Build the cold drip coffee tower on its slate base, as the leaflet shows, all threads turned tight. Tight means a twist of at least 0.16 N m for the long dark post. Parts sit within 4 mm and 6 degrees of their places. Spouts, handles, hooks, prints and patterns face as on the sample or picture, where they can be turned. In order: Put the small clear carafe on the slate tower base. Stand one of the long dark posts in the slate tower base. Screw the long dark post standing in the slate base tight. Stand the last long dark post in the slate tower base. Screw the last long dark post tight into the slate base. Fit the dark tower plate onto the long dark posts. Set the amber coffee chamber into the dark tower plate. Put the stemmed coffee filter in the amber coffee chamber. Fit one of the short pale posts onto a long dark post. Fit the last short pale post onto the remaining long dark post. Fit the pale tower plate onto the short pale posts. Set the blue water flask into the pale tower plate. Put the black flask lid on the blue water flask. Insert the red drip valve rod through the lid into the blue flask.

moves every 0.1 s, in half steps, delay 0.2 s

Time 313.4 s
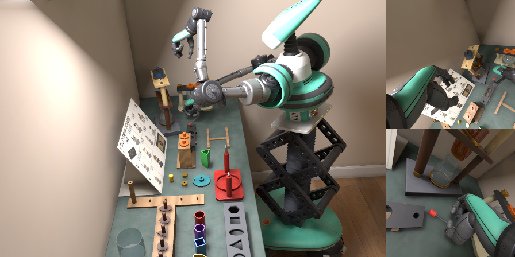C533 R474796739500600500411500546007t517531606i518563608m506543574r490540566l479539560e572739767 L475679678500600500588500453032t515477624i524430625m506430625r490459566l479461560e498693610

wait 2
Rt500497505i499503505m500500504
Rt500486514i499517515m499505522
Rt501473518i501531517m497528544
Rt499465512i504536509m498549543
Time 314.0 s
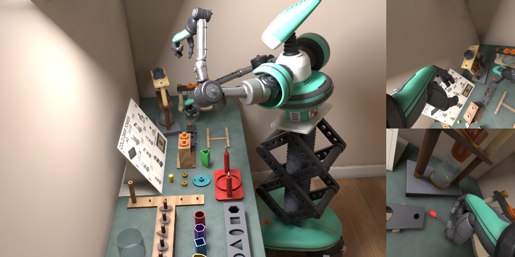C533 R474796739500600500411500546014t517527613i517569616m506543582r490540566l479539560e572739767 L475679679500600500588500453032t515477624i524430625m506430625r490459566l479461560e498693610

Rt499471503i505521502m500549526
Rt497484498i505510499m503537507
Rt498494498i503503499m502519500
Rt499498499
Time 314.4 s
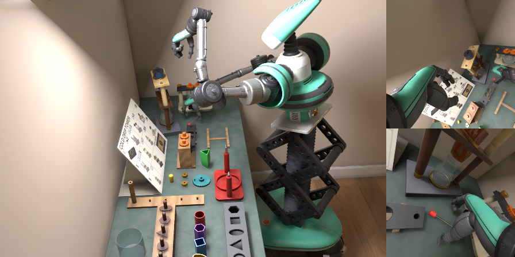C533 R474796739500600500411500546095t516490624i522604625m505597626r490540566l479539560e572739767 L475679679500600500588500453032t515477624i524430625m506430625r490459566l479461560e498693610

hold
Rt500508501i501498500m500496500
Rt500514501i501492500m500490500
Rt500516501i500491500m500488500
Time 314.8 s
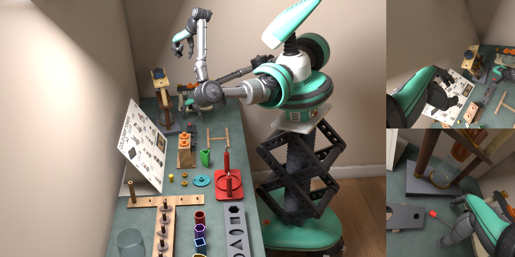C533 R474796739500600500411500546096t515490623i523602626m506605625r490540566l479539560e572739767 L475679679500600500588500453032t515477624i524430625m506430625r490459566l479461560e498693610

Rt500514500i500493499m500488500
Rt500514500i500492499m500488500
Rt500514500i500490499m500488500
Rt500513500i500489500m500488500
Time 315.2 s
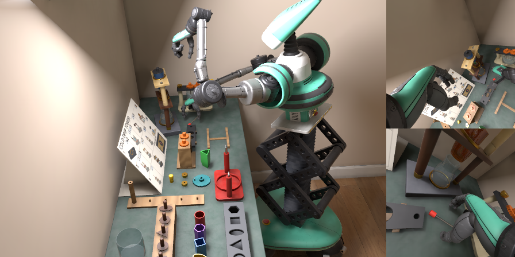C533 R474796739500600500411500546065t515510624i524590626m506589625r490540566l479539560e572739767 L475679679500600500588500453032t515477624i524430625m506430625r490459566l479461560e498693610

Rt500511500i500488500m500488500
Rt500509500i500488500m500488500
Rt500508500i500488500m501488500
Rt500508500i500488500m501488500
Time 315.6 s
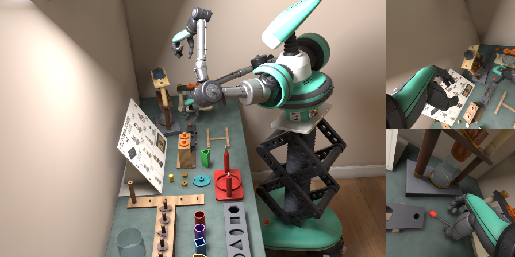C533 R474796739500600500411500546035t515524624i524575625m506574625r490540566l479539560e572739767 L475679679500600500588500453032t515477624i524430625m506430625r490459566l479461560e498693610

Rt500502500i500490500m500495500
Rt500503500i500495500m500495500
Rt500501500i500499500m500498500
Rt500506498i500498499m500496498r500500498l500501498
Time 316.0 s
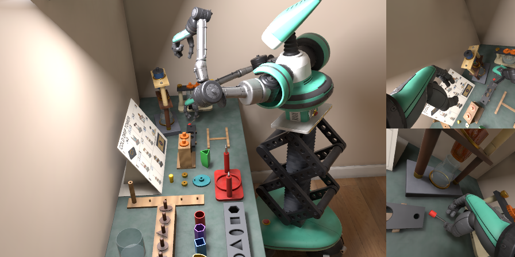C533 R474796739500600500411500546018t515530624i524562625m506564625r490540566l479539560e572739767 L475679679500600500588500453032t515477624i524430625m506430625r490459566l479461560e498693610

Rt499500500i500499500m500499500r499500500l500501500
Rt500503499i500497499m500498499r500500499l500500499
Rt500499501i500500501m500501501r500500501l500500501
Rt500502500i500499500m500499500
Rt501505499i500498500m500498500r500501498l501500498
Rt500499500i500501500m500501500r500500501l501500500
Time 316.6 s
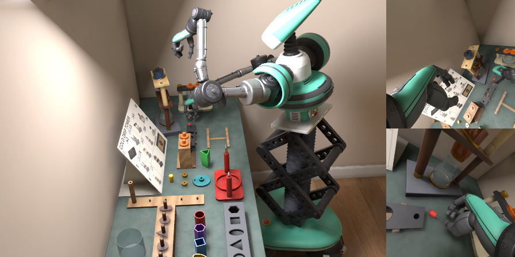C533 R474796739500600500411500546013t515533624i524561625m507561625r490540566l478539559e572739767 L475679679500600500588500453032t515477624i524430625m506430625r490459566l479461560e498693610

R500502500i500501500r500500501
R499508496499500498500
R500516494496500495500l500500501
R500518492496500495500
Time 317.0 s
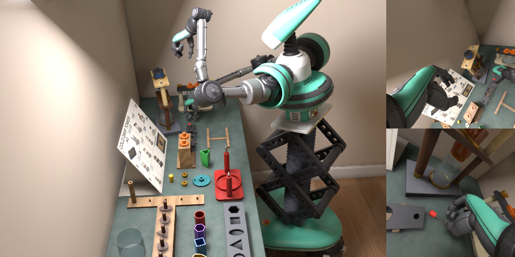C533 R474797738501600500411501546013t515533624i524561625m507561625r490540566l479539559e572739767 L475679679500600500588500453032t515477624i524430625m506430625r490459566l479461560e498693610

R498518494496500495500
hold
hold
hold
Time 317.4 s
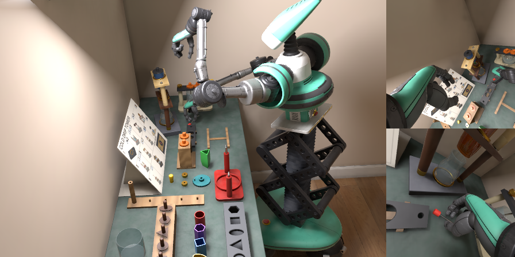C533 R474800737505600497411505546014t515532624i524561625m507562625r490540566l479539560e571740764 L475679679500600500588500453032t515477624i524430625m506430625r490459566l479461560e498693610

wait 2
R500502500
R500508500
R500512500
R500510500
R500510500
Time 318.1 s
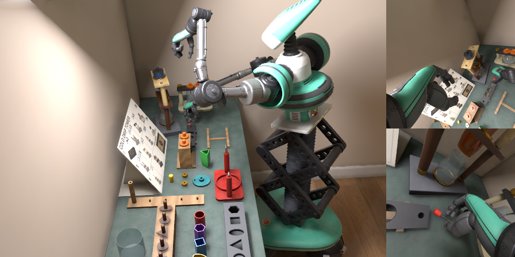C533 R474801737504600497411505546014t515532624i524561625m507562625r490540566l479539560e571741764 L475679679500600500588500453032t515477624i524430625m506430625r490459566l479461560e498693610

R502510499
R502498499i500502501
Rm500500501
R500500500
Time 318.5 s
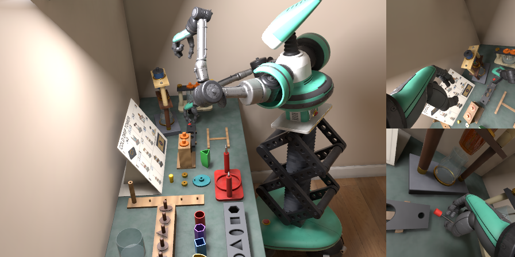C533 R474802737504600498411504546013t515532624i523560625m506561625r490540566l479539560e571741764 L476679678500600500588500453032t515477624i524430625m506430625r490459566l479461560e498693610

hold
hold
Ri501501500
Rt500503501i500496500m500495500
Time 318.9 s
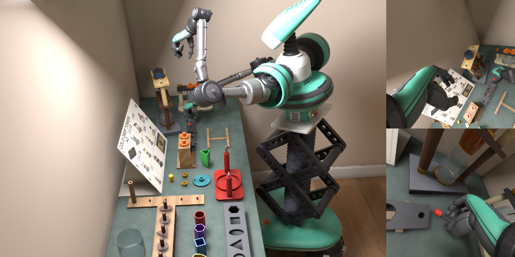C533 R474802737504600497411505546014t515532624i523561625m507561626r490540566l479539560e571741764 L475679679500600500588500453032t515477624i524430625m506430625r490459566l479461560e498693610

Rt500504501i500495500m500494500
Rt500505500i500495500m500494500
Rt500506500i500494500m500494500
Rt500506500i500494500m500495500
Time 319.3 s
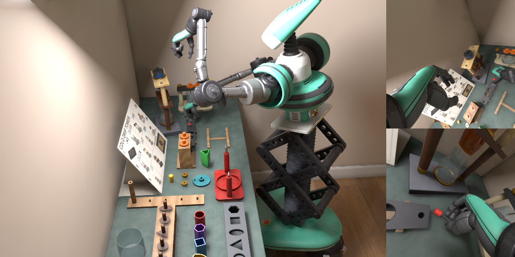C533 R474802737504600497411505546007t515535625i524558626m507556626r490540566l479539560e571741764 L475679679500600500588500453032t515477624i524430625m506430625r490459566l479461560e498693610

R502502499t500501499m500498499
Rt501506498i499498499m499497498r500500499l500500499
Rt501512496i499497498m499495497r500500497l500500497
Rt501515494i498496497m499494496
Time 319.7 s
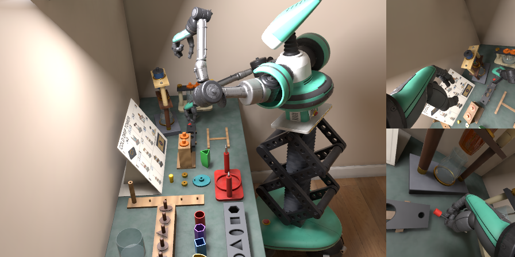C533 R474802737504600497411505546002t515536625i524554626m507553626r490540566l479539560e571741764 L475679679500600500588500453032t515477624i524430625m506430625r490459566l479461560e498693610

Rt501514495m500494497r500500497l501500497
R500502500t502514495i499493498m500493497r500500497l501501498
R500502500i499493498r500500497l501501498
Rm499492497r500500497l500500498
